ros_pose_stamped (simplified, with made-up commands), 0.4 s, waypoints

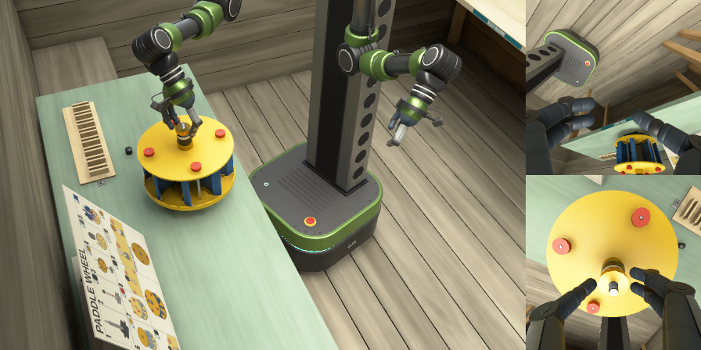R 651 117 236, 0 -1 -100, 23 -97 1, 45, tips 0 -32 145, 12 31 146, -12 31 147. L 235 479 202, 18 -30 -94, 87 50 0, 45, tips 0 32 129, 12 -30 130, -12 -31 131. Base. Camera 1231 1142 1230, -45 -54 -71, -76 64 -1
right_pose: {position: {x: 0.6515, y: 0.1170, z: 0.2359}, orientation: {x: 0.993, y: 0.115, z: 0.002, w: 0.007}}
right_gripper: {position: 0.0455}
right_thumb: {thumb_x: 0.0000, thumb_y: -0.0320, thumb_z: 0.1450}
right_index: {index_x: 0.0115, index_y: 0.0305, index_z: 0.1462}
right_middle: {middle_x: -0.0115, middle_y: 0.0307, middle_z: 0.1466}
left_pose: {position: {x: 0.2347, y: 0.4792, z: 0.2017}, orientation: {x: 0.494, y: 0.852, z: -0.086, w: 0.153}}
left_gripper: {position: 0.0451}
left_thumb: {thumb_x: 0.0000, thumb_y: 0.0318, thumb_z: 0.1293}
left_index: {index_x: 0.0115, index_y: -0.0302, index_z: 0.1303}
left_middle: {middle_x: -0.0115, middle_y: -0.0306, middle_z: 0.1306}
base: {forward: 0.0000, left: 0.0000, turn_left: 0.000}

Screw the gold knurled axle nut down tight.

right_pose: {position: {x: 0.6502, y: 0.1186, z: 0.2363}, orientation: {x: 0.921, y: 0.390, z: 0.000, w: -0.001}}
right_gripper: {position: 0.0362}
right_thumb: {thumb_x: 0.0000, thumb_y: -0.0304, thumb_z: 0.1450}
right_index: {index_x: 0.0115, index_y: 0.0238, index_z: 0.1462}
right_middle: {middle_x: -0.0115, middle_y: 0.0224, middle_z: 0.1466}
left_pose: {position: {x: 0.2345, y: 0.4796, z: 0.2016}, orientation: {x: 0.494, y: 0.852, z: -0.086, w: 0.153}}
left_gripper: {position: 0.0456}
left_thumb: {thumb_x: 0.0000, thumb_y: 0.0328, thumb_z: 0.1295}
left_index: {index_x: 0.0115, index_y: -0.0300, index_z: 0.1302}
left_middle: {middle_x: -0.0115, middle_y: -0.0309, middle_z: 0.1307}
base: {forward: -0.0001, left: 0.0000, turn_left: 0.000}
